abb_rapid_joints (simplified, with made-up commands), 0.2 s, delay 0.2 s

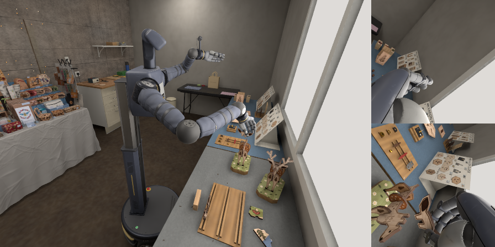R joints 68 47 -68 95 73 -52 -37, 635 -176 283, 44 -14 -89, 30 95 0, 0, tips 19 44 121, 22 61 124, 5 57 121, -12 65 122, -27 67 109. L joints 100 63 -60 135 34 -104 153, 514 292 669, 96 -25 -14, -25 -97 0, 96, tips 15 12 123, 21 -106 124, 4 -106 125, -13 -107 122, -28 -104 102. Torso joints 864. Base. Camera 300 -1036 744, -2 90 -43, 100 4 3
T_ROB_R: MoveAbsJ [68.2,46.9,-68.0,94.5,73.2,-51.7,-37.0], v10, fine, tool0;
T_ROB_R: g_MoveTo 0.0;
T_ROB_R: Set_thumb [18.5,43.8,120.9];
T_ROB_R: Set_index [22.2,61.1,123.9];
T_ROB_R: Set_middle [4.8,56.5,121.3];
T_ROB_R: Set_ring [-12.5,65.2,121.8];
T_ROB_R: Set_little [-27.5,67.1,109.2];
T_ROB_L: MoveAbsJ [99.9,63.3,-60.3,134.6,33.6,-103.6,153.4], v10, fine, tool0;
T_ROB_L: g_MoveTo 96.0;
T_ROB_L: Set_thumb [15.0,12.0,123.1];
T_ROB_L: Set_index [21.1,-105.7,124.2];
T_ROB_L: Set_middle [4.0,-106.2,125.3];
T_ROB_L: Set_ring [-12.5,-106.9,121.6];
T_ROB_L: Set_little [-28.1,-104.4,102.2];
Set_torso [863.8];
Set_base [0.0,0.0,0.0];

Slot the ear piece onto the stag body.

T_ROB_R: MoveAbsJ [66.9,41.9,-68.2,86.2,79.1,-49.8,-49.9], v200, fine, tool0;
T_ROB_R: Set_thumb [19.3,61.2,113.0];
T_ROB_R: Set_index [21.9,52.6,121.6];
T_ROB_R: Set_middle [4.9,48.6,117.4];
T_ROB_R: Set_little [-27.4,66.9,109.2];
T_ROB_L: MoveAbsJ [99.9,63.3,-60.3,134.7,33.6,-103.6,153.4], v10, fine, tool0;
